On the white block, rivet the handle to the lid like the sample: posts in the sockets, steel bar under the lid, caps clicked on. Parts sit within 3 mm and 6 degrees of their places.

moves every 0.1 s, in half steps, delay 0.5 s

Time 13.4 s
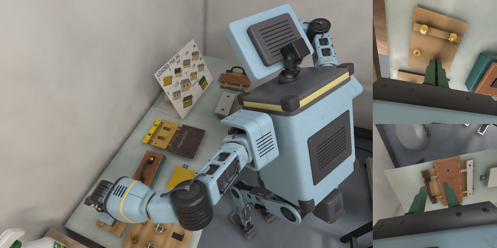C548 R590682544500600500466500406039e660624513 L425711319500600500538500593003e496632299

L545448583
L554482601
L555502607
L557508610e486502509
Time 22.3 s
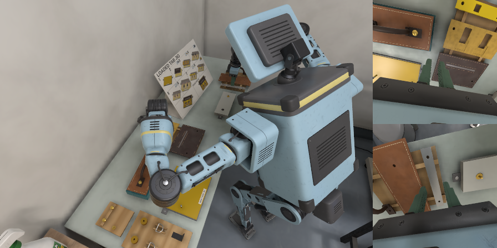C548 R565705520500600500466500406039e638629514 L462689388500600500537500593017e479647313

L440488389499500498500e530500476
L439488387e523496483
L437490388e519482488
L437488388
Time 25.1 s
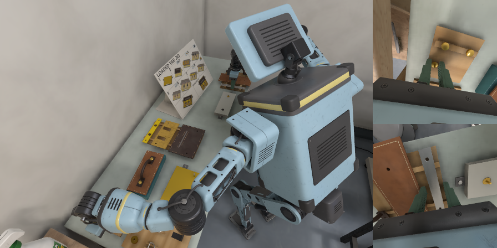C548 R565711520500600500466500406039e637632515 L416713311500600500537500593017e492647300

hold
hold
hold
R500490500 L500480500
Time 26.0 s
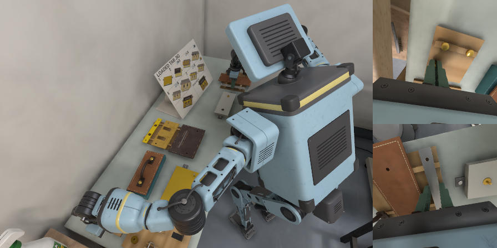C548 R565711520500600500466500406021e638632515 L416713311500600500537500593004e492647300

R500488500 L539436565
L549468585
L556490597
L558502600
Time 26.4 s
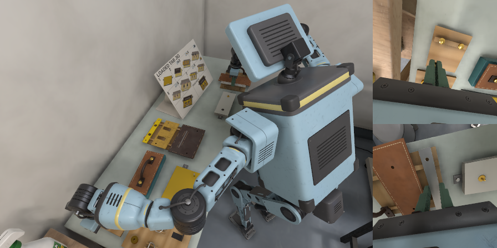C548 R565705520500600500466500406021e639629514 L417696312500600500537500593004e493643299

L557508599e497506502
L558510600500500500500e490508506
L558508600e485508510
L558508600e476504518
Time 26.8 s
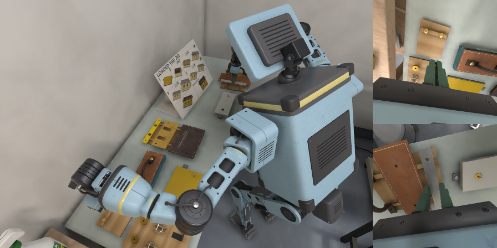C548 R565703520500600500466500406021e639628514 L426684327499600500537500593004e496642297

L560508599e470504524
L563508600e464504530
L562508598e459506535
L562508596e454510540
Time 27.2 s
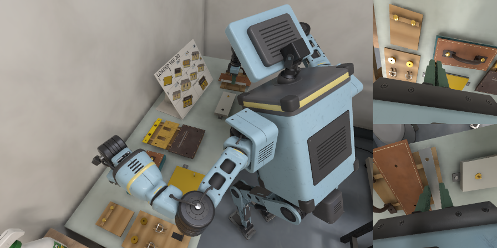C548 R565703520500600500466500406021e639628514 L439685348499600499537501593004e495643298

L567508595e449514551
L567506592
L567506592
L569506591
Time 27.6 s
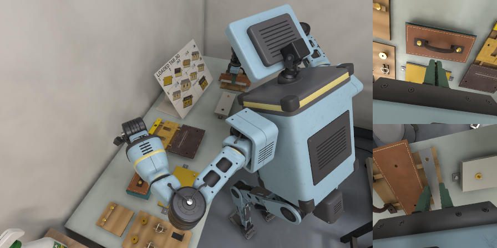C548 R565703520500600500466500406021e639628514 L452687369499600500537501593004e488644304

L572508589
L574508588
L575508590
L576506587
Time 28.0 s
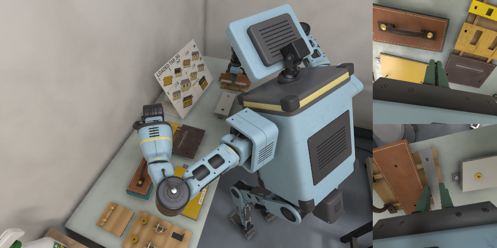C548 R565703520500600500466500406021e639628514 L468688392500600500537500593004e476647316

L578506586e470514625
L578506583501500502500
L580506582
L582508581
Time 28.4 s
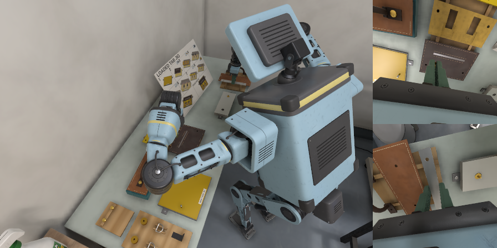C548 R565703520500600500466500406021e639628514 L482690408500600500537500593004e465651338

L584506582e513496629
L584506582e523478623
L583506580
L583506580
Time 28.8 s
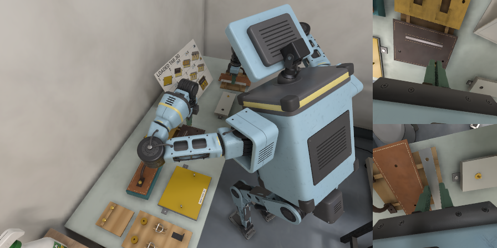C548 R565703520500600500466500406021e639628514 L499691426500600500537500593004e460655366

L583508580
L579510578
L573522572
L564536561e550512568
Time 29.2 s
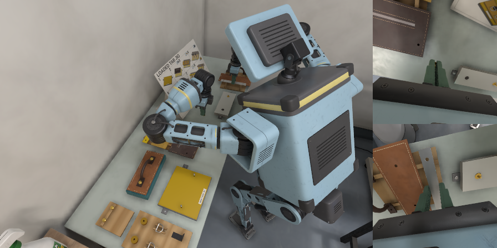C548 R565703520500600500466500406021e639628514 L517692443499600499537501593004e465653393

L539544537
L517542515
L502530503
L498520501
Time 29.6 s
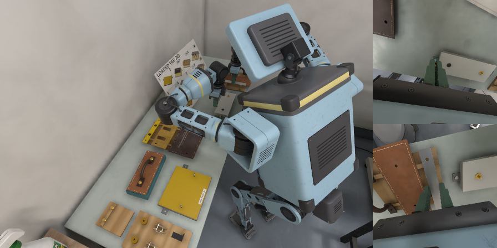C548 R565703520500600500466500406021e639628514 L534695460500600499537501593004e477654415

L498510501
L500506500
hold
L500502500
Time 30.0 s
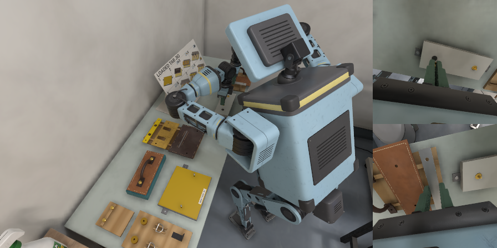C548 R565703520500600500466500406021e639628514 L542703467500600500537500593004e481658420

hold
hold
L502514499
L503526498
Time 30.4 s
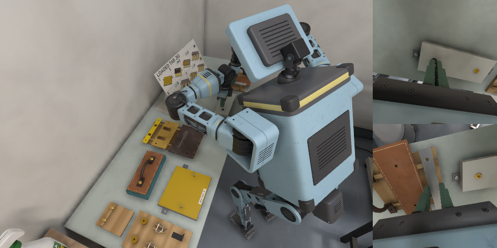C548 R565703520500600500466500406021e639629514 L542705467500600500537500593004e481659420

L505526497
L503516498
hold
L500504500
L496502500
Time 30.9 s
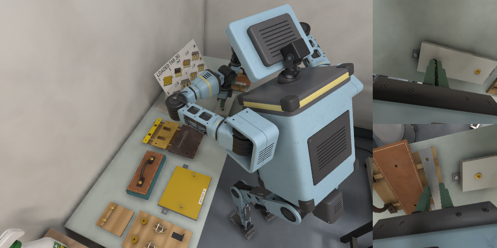C548 R565703520500600500466500406021e639629514 L542708467500600500537500593004e481661420

L492502503
hold
L502502499
L502504499
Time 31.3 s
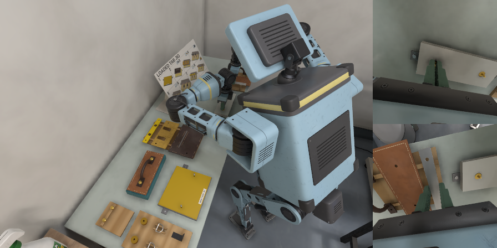C548 R565703520500600500466500406021e639629514 L543710467500600500538500593004e482662420

hold
hold
L500502500500500500510
hold
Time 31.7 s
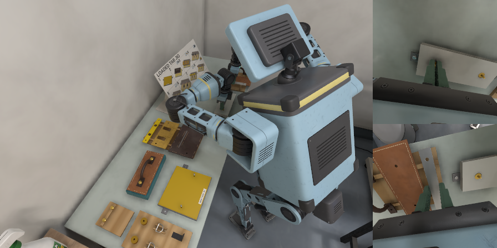C548 R565703520500600500466500406021e639629514 L542711467500600500537500593004e481662419

hold
hold
R500498500 L502496499
R499494498 L502478499
R497488495 L499458498
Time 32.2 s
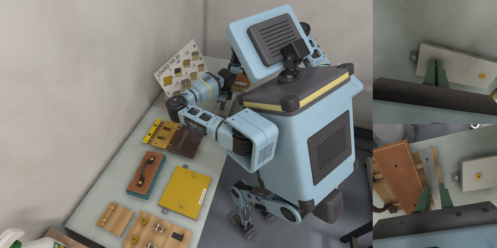C548 R565703520500600500466500406021e639629514 L542711467500600500538500593014e481662419

R493486481500494500500 L485434488e486460490
R486488466500486500500 L467422474e474452474
R479492452500466500500 L440436453500502500500
R476496442500446500500 L422464436500506500500
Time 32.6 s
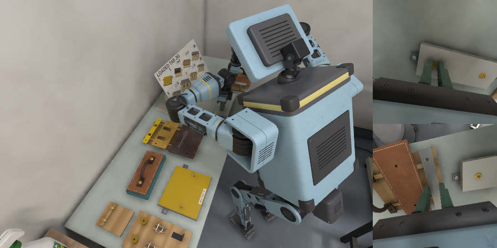C548 R565703520500600500466500406021e639628514 L542709467500600500537500593014e481662420

R472496437500436500500e471492492 L413482429500514500500
R471496435500434500500 L412490428499522498500
R474498436500436500500 L411494426497526499500
R474500436499436498500 L411496426498528501515
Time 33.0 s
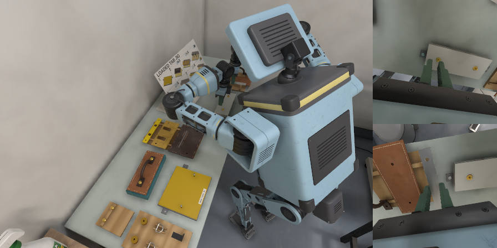C548 R562700514500600500478500402021e636627513 L535695461500600500538500593014e476654413

R473500434497434499500 L409494427498528501500e472490376
R471498435498434501500 L411494426498528501500
R473498439499436503500 L413494425500528500500
R477502444500436500500 L414496424500528500500
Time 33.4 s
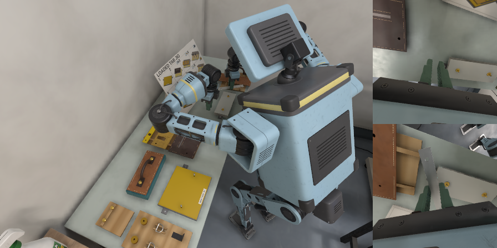C548 R556700500500600501526501403021e630626512 L516692446501600500551499586014e464654391

R481504451500436500500 L414494424498528501500
R483506461500440500500e472504489 L416494423498528501500
R490510476500460500500 L418494422497528499500
R495510484500482500500 L418492419500528500500
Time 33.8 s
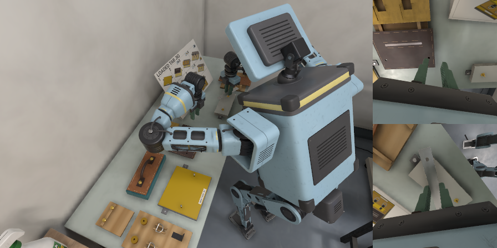C548 R551700487499600500568500427021e622627510 L497691430500600501567499574029e460652364

R497512492 L420492418500528500500
R499512498 L422494417500528500500
R500510500500500500500 L424494416500528500500
R500506500 L424494413498528501500e540492435
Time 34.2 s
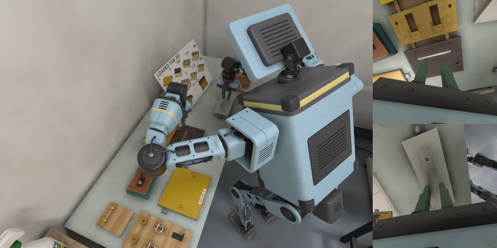C548 R547701478500600500592500460021e616629508 L479690414500600500581500559029e464651340

L428494411498528501500e538496448
R500502500 L430494411500528500500
L432494410500528500500
L432494410500528500500
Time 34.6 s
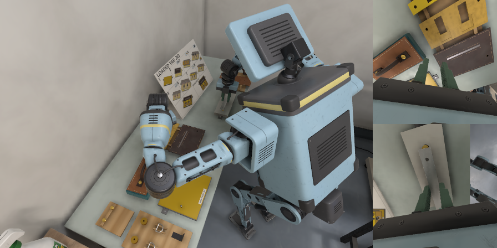C548 R547704477500600500593500462021e615630508 L462689396501600501591499541029e473647321

L434494409498528501500
L434494407498528501500e523502476
L436494406500528500500
L437494407500528500500
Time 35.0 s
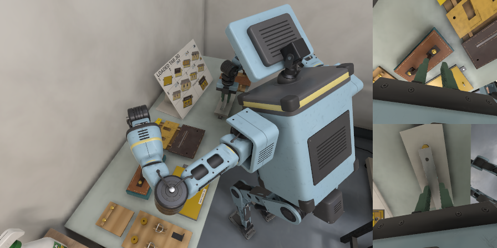C548 R547704477500600500593500462021e615630508 L446687377501600501598499522029e482646310

L437494407500530500500
L435496408500530500500
L439516413498528501500
L444538422499528503500e494508506
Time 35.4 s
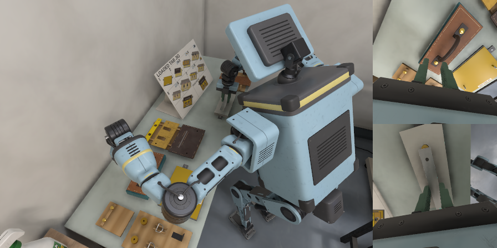C548 R547704477500600500593500462021e615630508 L432686357501600500600499501029e486646305

L460564445501528502500
L475582468500528500500
L488574489498522501500
L496554498499514503500
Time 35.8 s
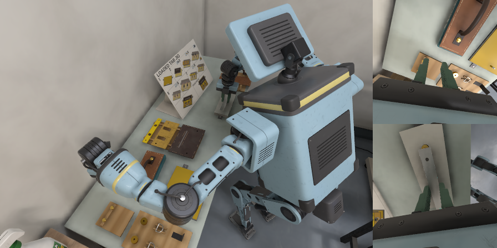C548 R547704477500600500593500462021e615630508 L418686337501600500598499480029e486645305

L500530500
L500514500500502500500
hold
hold
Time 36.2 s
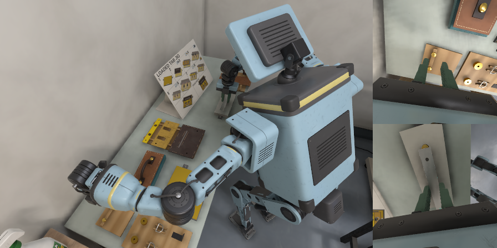C548 R547704477500600500593500462021e615630508 L412701329501600500593499462029e485646306

hold
R505502516
R510506527
R509512522
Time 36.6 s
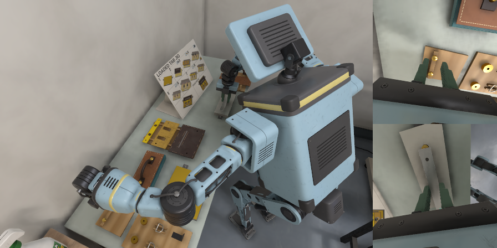C548 R547704477500600500593500462021e615630508 L412706329500600500591500459029e485646306

R504516510500498500500
R501516502
R500514500
R500512500
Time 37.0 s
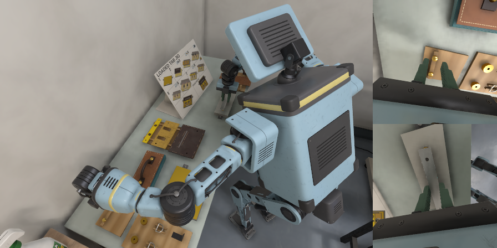C548 R548705480500600500593500462021e616631509 L412706329500600500591500459029e485646306

R500510500
R500510500
R500508500
R500506500
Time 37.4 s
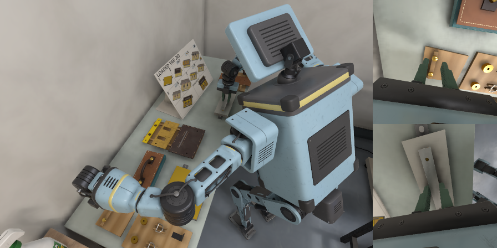C548 R548708481500600500593500463021e617633509 L412706329500600500591500459029e485646306

hold
hold
hold
R500500500500500500515
